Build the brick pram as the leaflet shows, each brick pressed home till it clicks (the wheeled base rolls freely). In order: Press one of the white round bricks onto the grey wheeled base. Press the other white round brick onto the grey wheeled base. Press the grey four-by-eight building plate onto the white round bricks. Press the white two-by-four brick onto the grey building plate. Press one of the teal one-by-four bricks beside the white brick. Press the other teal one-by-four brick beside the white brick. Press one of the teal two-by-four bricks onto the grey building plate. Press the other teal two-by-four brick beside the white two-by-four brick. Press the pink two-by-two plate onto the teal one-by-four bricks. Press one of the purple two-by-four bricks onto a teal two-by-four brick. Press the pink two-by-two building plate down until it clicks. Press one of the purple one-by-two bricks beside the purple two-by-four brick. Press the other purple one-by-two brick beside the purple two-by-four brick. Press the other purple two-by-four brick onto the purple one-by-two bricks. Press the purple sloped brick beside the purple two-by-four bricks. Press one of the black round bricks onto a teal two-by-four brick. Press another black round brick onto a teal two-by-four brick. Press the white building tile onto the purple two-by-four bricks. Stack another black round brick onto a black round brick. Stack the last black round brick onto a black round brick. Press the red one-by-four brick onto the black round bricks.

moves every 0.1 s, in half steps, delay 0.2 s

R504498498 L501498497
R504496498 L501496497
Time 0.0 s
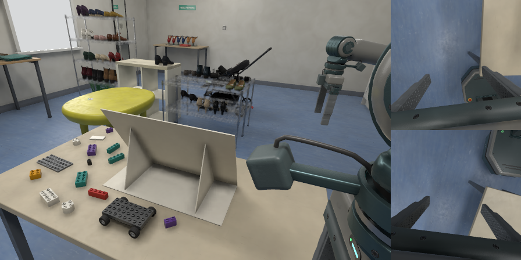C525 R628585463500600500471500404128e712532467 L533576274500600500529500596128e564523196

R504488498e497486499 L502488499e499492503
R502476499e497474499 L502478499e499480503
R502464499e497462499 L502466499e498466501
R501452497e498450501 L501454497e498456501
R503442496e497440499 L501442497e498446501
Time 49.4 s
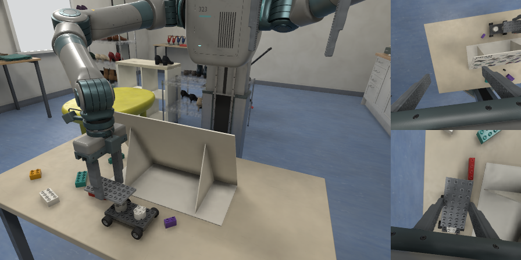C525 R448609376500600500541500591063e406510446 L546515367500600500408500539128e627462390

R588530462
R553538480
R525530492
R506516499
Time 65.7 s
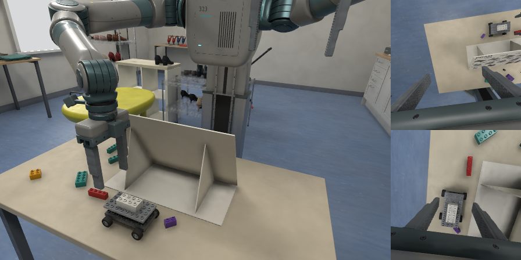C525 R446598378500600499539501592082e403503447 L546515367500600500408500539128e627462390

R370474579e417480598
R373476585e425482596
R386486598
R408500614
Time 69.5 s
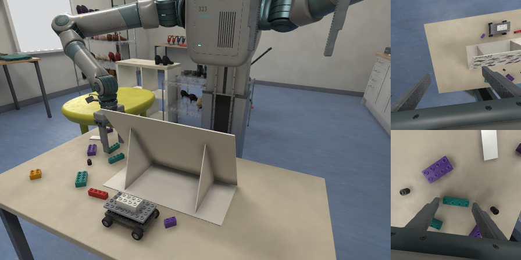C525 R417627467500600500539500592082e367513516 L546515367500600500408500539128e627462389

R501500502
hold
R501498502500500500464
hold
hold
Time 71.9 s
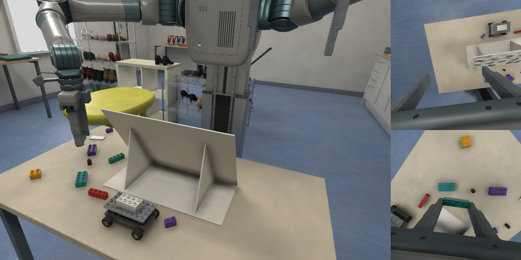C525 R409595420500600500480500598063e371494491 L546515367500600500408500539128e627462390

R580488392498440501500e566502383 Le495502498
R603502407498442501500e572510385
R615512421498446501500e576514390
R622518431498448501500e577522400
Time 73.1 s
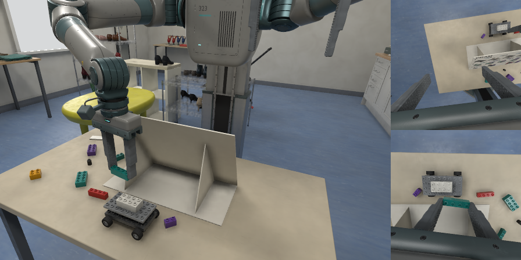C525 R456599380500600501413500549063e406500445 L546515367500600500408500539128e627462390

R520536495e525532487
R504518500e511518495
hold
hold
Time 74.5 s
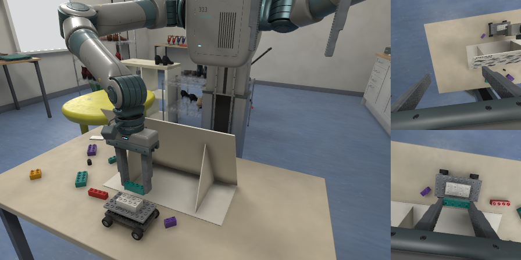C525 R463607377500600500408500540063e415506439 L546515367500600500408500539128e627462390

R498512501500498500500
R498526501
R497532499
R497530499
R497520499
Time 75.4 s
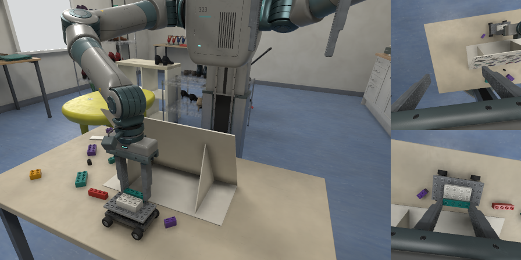C525 R463613377500600500408500539063e416510439 L546515367500600500408500539128e627462390

R499510503
R499514503
R499518503
hold
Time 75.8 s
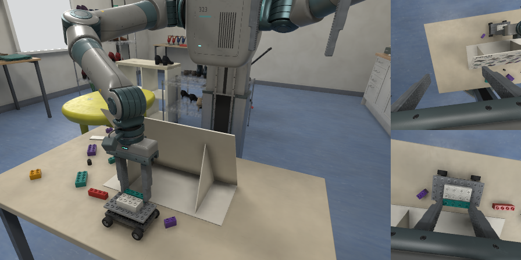C525 R463614376500600500408500539063e416511439 L546515367500600500408500539128e627462390

R497518504
hold
hold
R497506504
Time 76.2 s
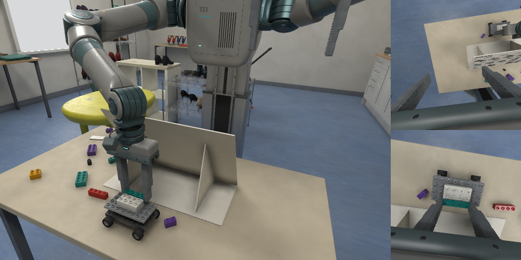C525 R463614376500600499408500539063e417511439 L546515368500600500408500539128e627462390

R497496504500500500500
R499492503
R499488503
hold
hold
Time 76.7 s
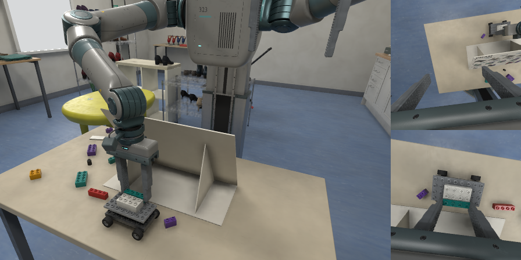C525 R463614376500600500408500539063e416511439 L546516367500600500408500539128e627462390

R500494504
hold
hold
hold
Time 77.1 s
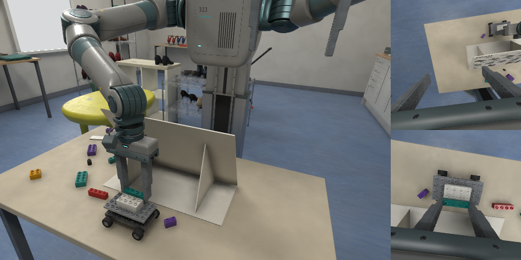C525 R463612376500600500408500539063e416510439 L546515367500600500408500539128e627462390

R501498502
R501500502
R500502500
R498504501
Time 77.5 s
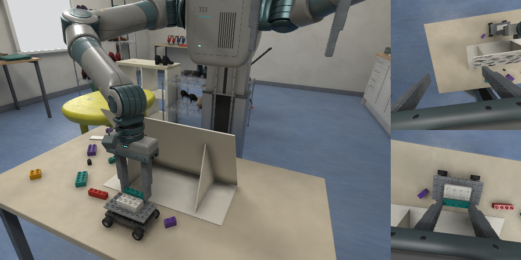C525 R463612376500600500408500539063e416510439 L546515367500600500408500539128e627462390

R498504501
R499504503
hold
R499502503
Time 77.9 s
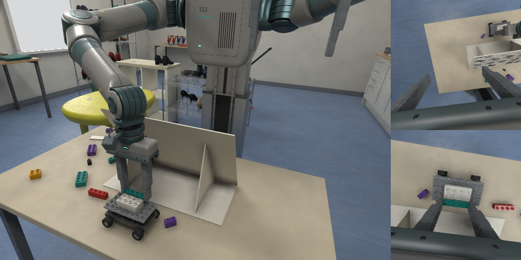C525 R463613376500600500408500539063e416511439 L546515367500600500408500539128e627462390

R499502503
R499506503
R499510503
R499512503
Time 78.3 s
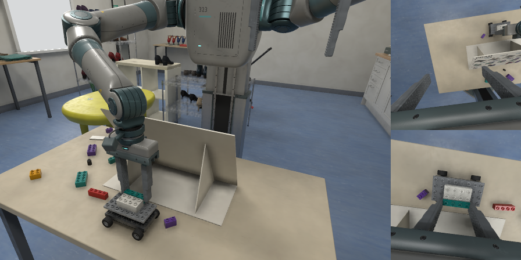C525 R463614376500600500408500539063e417511439 L546515367500600500408500539128e627462390

R499516503
hold
hold
hold
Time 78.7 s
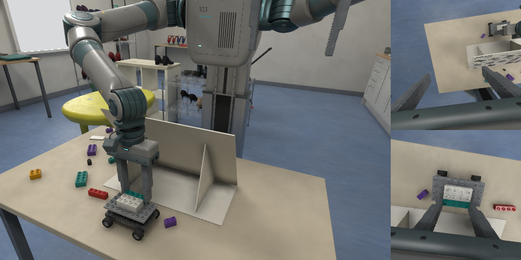C525 R463615376500600499408500539063e417512439 L546515367500600500408500539128e627462390

hold
hold
hold
R497504504e505500497
R499498503e504496498
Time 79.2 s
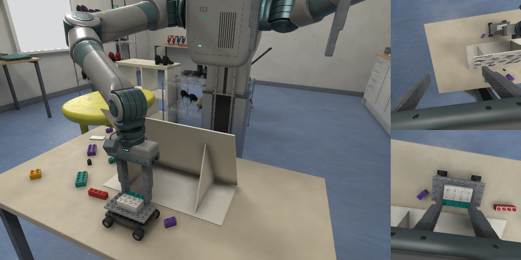C525 R464615376500600499408500539063e417512439 L546515367500600500408500539128e627462390

Re504496498
R499498503500500500511
hold
hold
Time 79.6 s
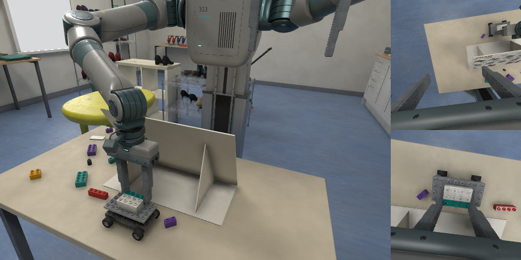C525 R463615376500600499408500539063e417511439 L546515367500600500408500539128e627462390

hold
R500494504
R499480503
R495460503500502500500
R474436502500510500500
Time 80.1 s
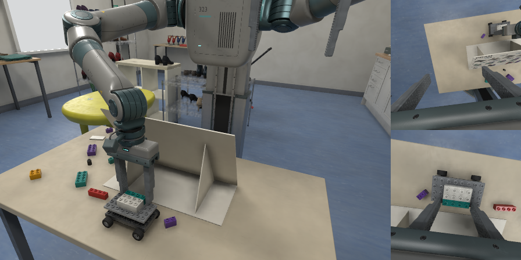C525 R463615376500600500408500539074e417511439 L546515367500600500408500539128e627462390

R446424500500522500508
R411442501500536500500e450464530
R382470502500548500500e447484536
R364498502500554500500e449498537
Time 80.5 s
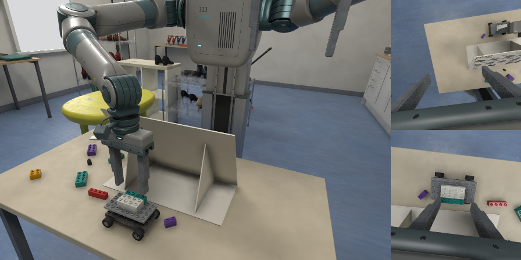C525 R461607376500600499410500543074e414506440 L546515367500600500408500539128e627462390

R358512503500558500500
R360516511500560500500
R362514525500562500500
R370512548500564500500e436504564
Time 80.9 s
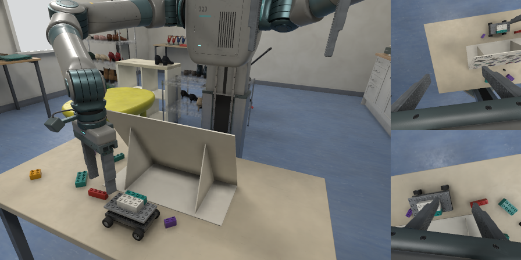C525 R441604376500600500425500566082e405504446 L546515367500600500408500539128e627462390

R378508569500566500500e431496571
R391504591500566500500e423490586
R407502608500564500500e421488596
R425502621500562500500e425488599
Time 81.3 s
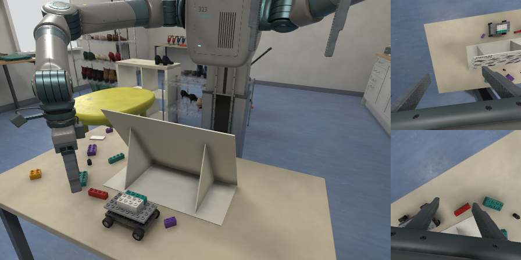C525 R418607382500600500456500590082e394505456 L546515367500600500408500539128e627462390

R443504630500562500500
R466508636500564500500
R490512640500566500500
R518516637502566499500
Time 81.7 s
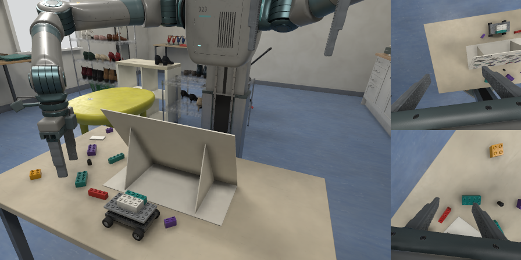C525 R406607401500600499489501599082e382502472 L546515367500600500408500539128e627462390

R539520635502566499500e467510577
R559524629502564499500e477514561
R570526624502562499500e482520554
R579528619502560499500e487526545
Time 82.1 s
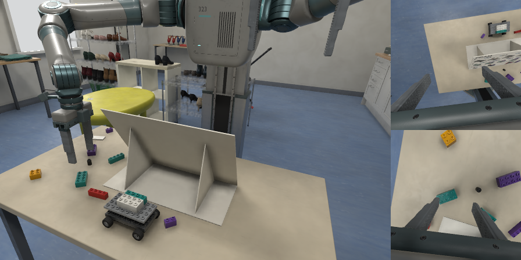C525 R408610422500600499525501597082e373502488 L546515367500600500408500539128e627462390

R576530614502556499500
R567544596502548499500
R550554571500536500500
R531546543500522500500
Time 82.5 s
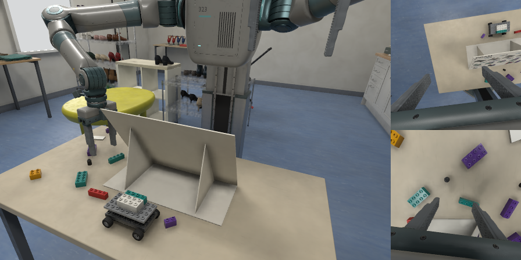C525 R419615441499600500554501584082e370506497 L546515367500600500408500539128e627462390

R515528521
hold
hold
hold
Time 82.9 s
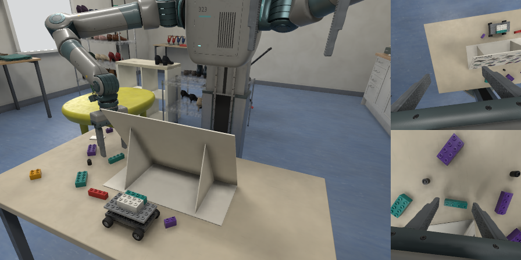C525 R424622448499600500565501576082e371512499 L546515367500600500408500539128e627462390

hold
hold
hold
R502498499
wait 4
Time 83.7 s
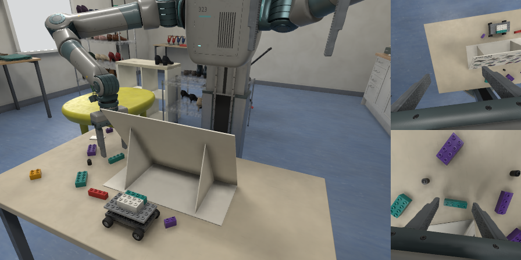C525 R424622448499600500565500576082e371512499 L546515367500600500408500539128e627462390

R501524502501500497500
R501546502
R501550502
R501534502
hold
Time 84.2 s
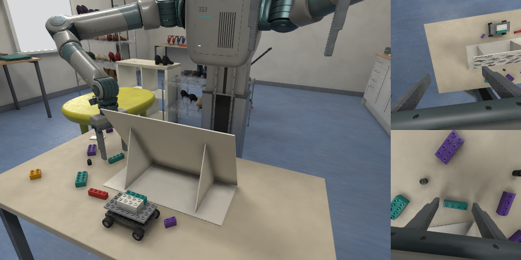C525 R424626448501600500565499576082e371514498 L546515367500600500408500539128e627462390

hold
hold
hold
R501498502500500500464
hold
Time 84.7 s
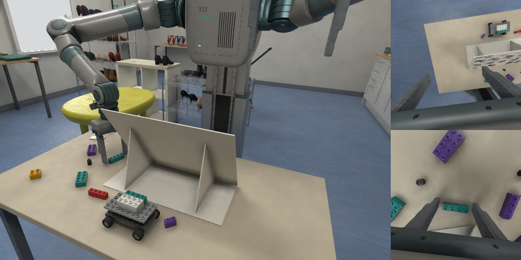C525 R424629448501600500565499576082e372517498 L546515367500600500408500539128e627462390

hold
hold
hold
hold
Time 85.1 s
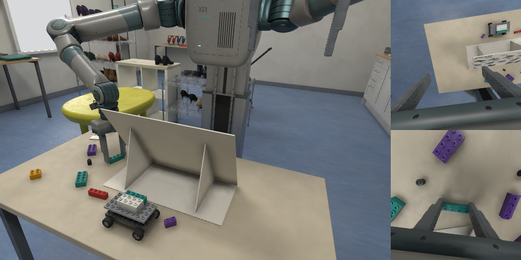C525 R424629448501600500565499576063e372517498 L546515367500600500408500539128e627462390

R492460484500492500500
R480424465500482500500e491446491
R461408432498466501500e494432479
R447420408500452500500e501432462
R435440389500442500500
R430452379500438500500
